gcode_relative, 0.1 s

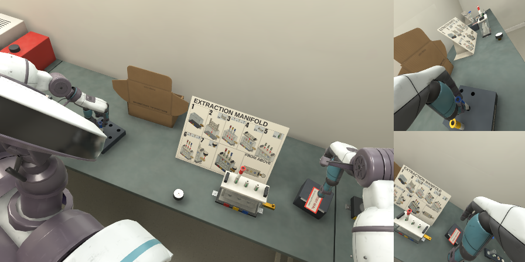R 636 -403 417, 0 0 -100, 95 31 0, 59, tips 22 3 153, 21 113 155, 9 54 93. L 494 456 91, 3 -4 -100, -77 64 -5, 0, tips 22 -42 153, 24 -70 155, 9 -54 80. Camera 39 -313 1063, 56 33 -76, 61 -78 11

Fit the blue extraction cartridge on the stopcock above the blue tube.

T1 G91 G1 X-0.1 Y-0.1 Z0.0 A0.0 B0.0 C0.0 S59.2
T2 G91 G1 X3.4 Y-14.0 Z11.6
T2 M100 (middle) 0.0 -1.0 -0.2
